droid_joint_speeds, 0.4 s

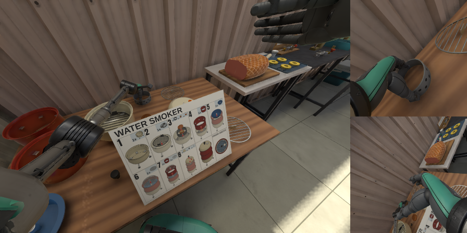R joints 67 60 -23 135 -120 64 -51, 488 -101 481, 39 91 -16, 89 -41 -18, 96, tips 15 -12 123, 21 106 124, 4 106 125, -13 107 122, -28 104 102. L joints 67 22 -32 37 19 -41 25, 771 364 35, 20 6 -98, -94 -28 -21, 93, tips 16 7 123, 20 -89 128, 3 -113 123, -13 -105 122, -28 -100 105. Torso joints 201. Base. Head 10 36. Camera 162 14 509, 69 14 -71, 16 -99 -3

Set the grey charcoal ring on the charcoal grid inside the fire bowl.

[-0.01, 0.02, 0.02, 0.01, 0.01, -0.01, 0.00, 0.00, 0.000, 0.000, 0.000, 0.000, 0.000, 0.000, 0.000, 0.000, 0.000, 0.000, 0.000, 0.000, 0.000, 0.000, 0.000, 0.00, 0.20, -0.03, 0.40, 0.27, -0.26, -0.19, 0.20, 0.000, 0.000, 0.000, 0.000, 0.004, 0.000, 0.000, 0.000, 0.000, 0.000, 0.000, 0.000, 0.000, 0.002, 0.000, 0.001, 0.000, 0.000, 0.000, 0.00, 0.00]
